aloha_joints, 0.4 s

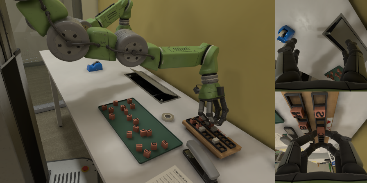R joints -9 31 36 22 6 -105 29, 662 -221 76, 11 -45 -89, 97 24 0, 13, tips 19 -15 146, 18 15 146, -18 4 142, -18 -5 142. L joints 34 -20 80 56 111 158 -134, 409 422 161, 0 0 -100, 86 -50 0, 126, tips 18 74 147, 18 -74 147, -18 -74 147, -18 74 147. Torso joints 684. Base. Camera 233 -717 504, 21 85 -48, 98 -21 6
[0.600, -0.345, 1.394, 0.986, 1.938, 2.763, -2.330, 1.00, 0.018, 0.074, 0.147, 0.018, -0.074, 0.147, -0.018, -0.074, 0.147, -0.018, 0.074, 0.147, -0.158, 0.539, 0.626, 0.383, 0.099, -1.830, 0.507, 0.10, 0.019, -0.015, 0.146, 0.018, 0.015, 0.146, -0.018, 0.004, 0.142, -0.018, -0.005, 0.142, 0.684, 0.000, 0.000, 0.000]

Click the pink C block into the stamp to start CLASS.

[0.600, -0.345, 1.394, 0.985, 1.938, 2.763, -2.330, 1.00, 0.018, 0.074, 0.147, 0.018, -0.074, 0.147, -0.018, -0.074, 0.147, -0.018, 0.074, 0.147, -0.158, 0.551, 0.601, 0.378, 0.088, -1.804, 0.504, 0.00, 0.019, 0.014, 0.130, 0.018, -0.027, 0.119, -0.018, -0.025, 0.122, -0.018, 0.024, 0.122, 0.684, 0.000, 0.000, 0.000]
